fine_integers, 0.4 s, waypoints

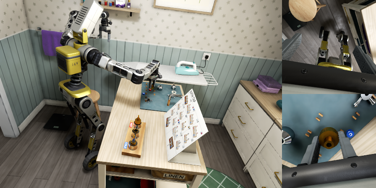R 443 -429 92, 1 0 -100, -100 0 -1, 39. L 378 143 358, 0 0 -100, 0 -100 0, 110. Base. Camera -678 -1207 852, 66 52 -53, 67 -73 11
44276,-42891,9173,-22136,22216,-64,3885,37839,14273,35768,31405,5,-11,11000,0,0,0

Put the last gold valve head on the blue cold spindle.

30909,-50543,11749,-25093,18899,-89,2690,37794,14257,35789,31411,6,7,11000,3,5,3
